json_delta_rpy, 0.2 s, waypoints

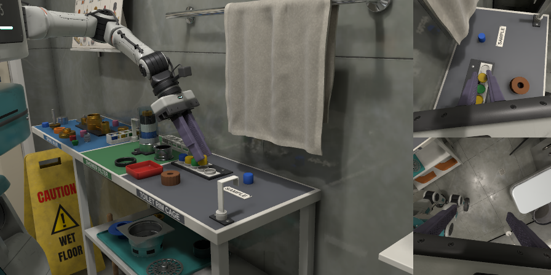R 263 -390 313, 0 0 -100, 0 -100 0, 128. L 503 209 49, 44 -28 -85, -54 -84 0, 23. Base. Camera 514 -765 352, 0 97 -26, 100 -1 -4

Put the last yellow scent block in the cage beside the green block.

{"right": {"position": {"x": -0.1, "y": 0.0, "z": 0.1}}, "left": {"position": {"x": -0.2, "y": -0.1, "z": -10.2}, "rotation": {"roll": 0.0, "pitch": -0.1, "yaw": 0.0}, "grip": 0.15}, "base": {"forward": -0.1, "left": 0.0, "turn_left": 0.0}}
